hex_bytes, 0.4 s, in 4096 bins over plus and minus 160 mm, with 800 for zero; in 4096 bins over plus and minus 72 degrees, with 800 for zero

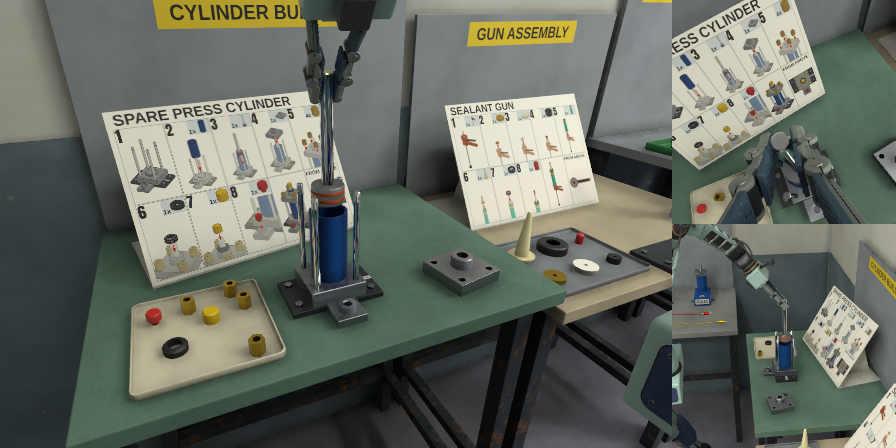R -13 76 569, -16 76 62, 97 0 26, 17. Base. Camera 400, 0 44 90, 100 1 0

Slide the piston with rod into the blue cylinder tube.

7848048B58007FB800EFE800800800
